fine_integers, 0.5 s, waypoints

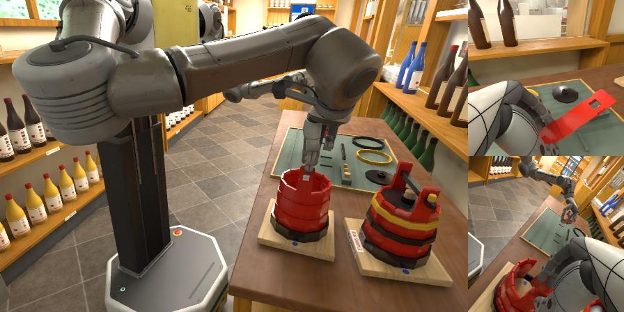R 581 -206 1021, -4 1 -100, -11 99 1, 22, tips 15 32 134, 26 69 136, 7 69 135, -11 44 69. L 558 333 920, 11 -54 -84, -98 -18 -1, 25, tips 15 -28 134, 26 -68 136, 7 -69 135, -11 -46 60. Base. Camera 642 -735 1267, -36 83 -43, 91 42 4
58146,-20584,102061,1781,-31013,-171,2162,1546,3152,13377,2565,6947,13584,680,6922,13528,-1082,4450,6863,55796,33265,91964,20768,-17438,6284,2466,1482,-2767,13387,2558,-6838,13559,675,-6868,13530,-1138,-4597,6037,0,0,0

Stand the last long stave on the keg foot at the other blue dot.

57847,-13549,108836,2139,-31111,-112,2086,1546,3261,13393,2559,6916,13591,691,6978,13534,-1086,4307,7091,56502,19341,93652,17161,-14218,10644,999,1657,-4539,12935,2442,-6011,13329,590,-5934,13236,-1157,-4590,6045,1,-3,-4
